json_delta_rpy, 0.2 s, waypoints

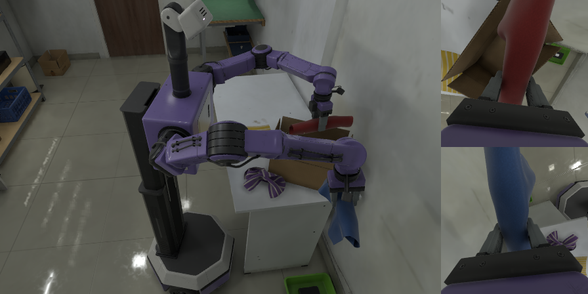R 625 -240 358, 21 2 -98, -97 -8 -21, 50. L 579 171 337, 10 -7 -99, 37 -92 10, 50. Base. Camera 350 -851 1102, -14 72 -68, 98 18 -1

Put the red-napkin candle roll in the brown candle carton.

{"right": {"position": {"x": -0.6, "y": 0.0, "z": 1.2}, "grip": 0.42}, "left": {"position": {"x": -9.8, "y": 11.6, "z": 1.0}, "rotation": {"roll": 1.8, "pitch": 1.9, "yaw": -12.0}, "grip": 0.42}}
